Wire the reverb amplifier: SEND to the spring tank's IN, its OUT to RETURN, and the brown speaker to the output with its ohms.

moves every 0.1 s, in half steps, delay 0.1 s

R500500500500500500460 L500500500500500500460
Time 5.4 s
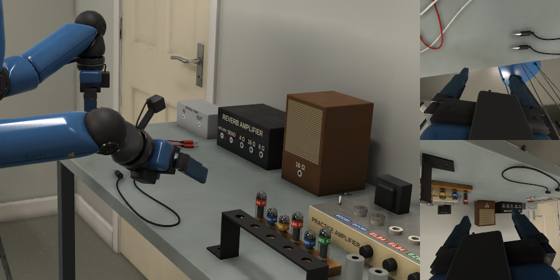C515 R490600561552551568416514553094e385566492 L431604668500600500515500401094e386568605

R504500492490494492460 L520496501504498495460
R512500482476482480460 L553490503511496488460
R518500470462472470500 L588484500515494480460
R523500460452466462500 L613476495517492471500
R528500452448464460470 L622470484515492465500
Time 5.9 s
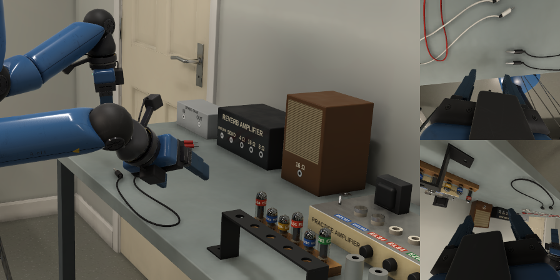C515 R493600556551557565414538534073e386567494 L445601668511599509519506402054e387568606

R529500446447462461500 L624464473511492463500
R528496442445460463500 L622458462507494461500
R529494436445460465500 L616456454502494460500
R529494429444460468500 L600458451498494462500
R530490424442460469500 L579464456497496471500
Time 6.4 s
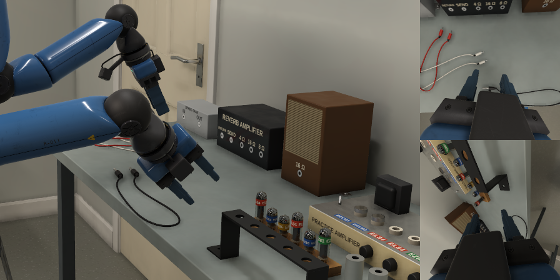C515 R500599540551569551432569475050e391568497 L477591658543589517528505404050e389568608

R528488417440460473500 L549476469496498481500
R528486410439460474500 L520490486
R525482403438458477500
R524476394439460481500
R522472383437462485500
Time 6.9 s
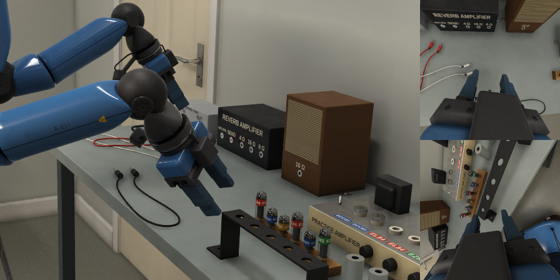C515 R508595515553580529469550419050e398568499 L486587653552584516530500405050e390568608

R519466375434462489500
R514466383442468494500
R510470401453476496500
R504480434469486497500
R499490474486496500500
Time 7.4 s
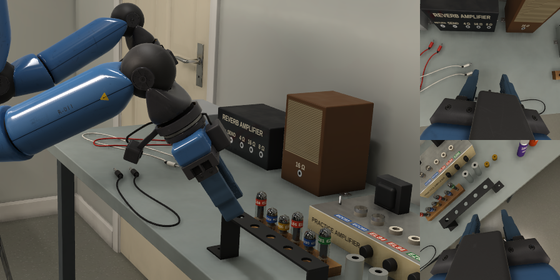C515 R511587485555584503499504400050e406568498 L486587653552584516530500405050e390568608

hold
hold
hold
hold
B501501501
B504506506
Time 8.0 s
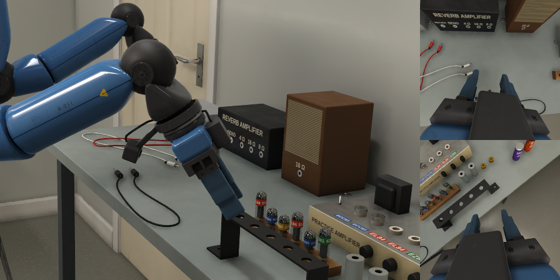C515 R511587484554584500500500400050e407568498 L486587653552584516530500405050e390568608

R500500500 B511516515
B518527525
L503506512 B524538534
B528545540
B531550545
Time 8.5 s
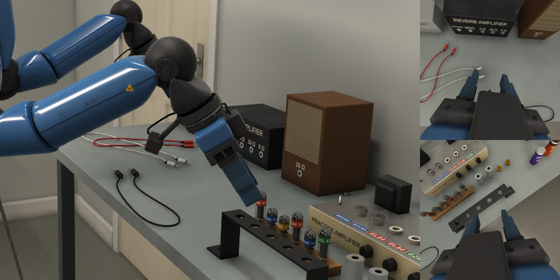C515 R521587504555584505507501400050e416568512 L483586671551583521537501407050e391568621

B532552548
B532552548
B530550545
B527545541
B523537535
